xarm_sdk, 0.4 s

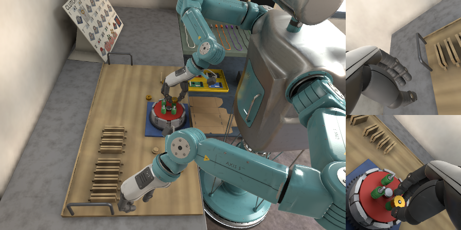R 428 23 961, -2 -2 -100, 100 -3 -2, 17, tips 13 29 124, 24 61 125, 6 62 125. L 537 419 970, 0 0 -100, -91 -42 0, 21, tips 15 -29 125, 23 -64 126, 7 -65 126. Base. Camera 508 676 1552, -8 -69 -72, -100 4 8
right.set_servo_cartesian([428.5, 22.8, 961.0, -178.9, 1.1, 88.1])
right.set_gripper_position(152)
right.move_thumb(12.7, 29.3, 124.2)
right.move_index(24.3, 61.2, 125.2)
right.move_middle(6.5, 61.7, 124.7)
left.set_servo_cartesian([537.0, 418.6, 970.2, -180.0, 0.3, -65.3])
left.set_gripper_position(184)
left.move_thumb(15.1, -28.7, 124.8)
left.move_index(23.4, -64.4, 125.8)
left.move_middle(6.9, -64.7, 125.6)
base.move(0.0, 0.0, 0.0)

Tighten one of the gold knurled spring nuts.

right.set_servo_cartesian([429.0, 23.5, 960.0, -178.1, 0.7, 111.3])
right.set_gripper_position(192)
right.move_thumb(11.1, 27.7, 123.3)
right.move_index(24.5, 64.1, 125.1)
right.move_middle(6.7, 64.2, 124.1)
left.set_servo_cartesian([537.3, 418.4, 970.3, -180.0, 0.3, -65.3])
left.set_gripper_position(188)
left.move_thumb(15.1, -28.9, 124.8)
left.move_middle(6.9, -63.9, 125.5)
